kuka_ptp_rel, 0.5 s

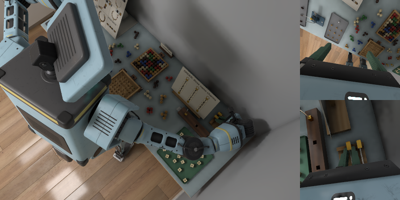R joints 37 62 -16 44 98 -88 -111, 384 -615 31, 16 54 -83, 96 -29 -1, 11. L joints 107 47 -79 122 98 -100 75, 382 193 292, 0 0 -100, 0 -100 0, 110. Torso joints 486. Base. Camera -74 -503 1310, 26 20 -94, 53 -85 -3

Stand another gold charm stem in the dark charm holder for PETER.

R: PTP_REL {A1 -3.81, A2 12.04, A3 -6.85, A4 22.95, A5 -20.28, A6 6.59, A7 13.99}
R: GRIP(0.0)
L: PTP_REL {A1 0.01, A2 -0.09, A3 -0.01, A4 -0.07, A5 0.00, A6 -0.02, A7 0.02}
